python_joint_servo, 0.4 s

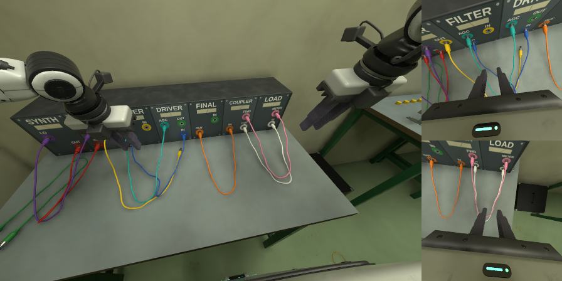R joints 106 75 -81 118 -86 98 -136, 428 -344 216, 29 0 -96, 0 -100 0, 30. L joints 117 47 -113 112 91 -72 60, 496 205 134, 29 -2 -96, -5 -100 0, 30. Torso joints 361. Base. Head -8 45. Camera 150 -11 473, 70 -9 -71, -13 -99 0
right.servo_j([1.853, 1.300, -1.408, 2.062, -1.506, 1.705, -2.380])
right.gripper.move(0.030)
left.servo_j([2.049, 0.820, -1.977, 1.947, 1.596, -1.259, 1.046])
left.gripper.move(0.030)
torso.move(0.361)
base.move(0.000, 0.000, 0.000)
head.move(-0.135, 0.787)

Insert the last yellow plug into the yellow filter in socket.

right.servo_j([1.854, 1.300, -1.408, 2.061, -1.505, 1.706, -2.381])
left.servo_j([1.964, 0.544, -1.921, 1.793, 1.601, -1.228, 1.124])
